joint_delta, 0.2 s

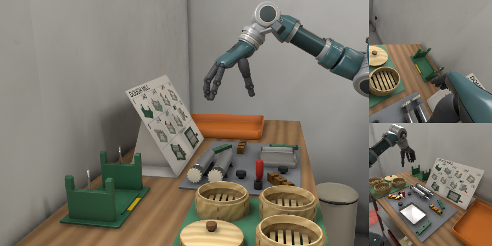R joints -28 31 59 120 63 -87 -23, 287 -484 264, 0 0 -100, 100 0 0, 96, tips 15 -12 123, 21 106 124, 4 106 125, -13 107 122, -28 104 102. Torso joints 915. Base. Camera 682 420 429, -27 -93 -24, -96 29 -3

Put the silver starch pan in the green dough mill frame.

R499497498500498503498500 B500500500
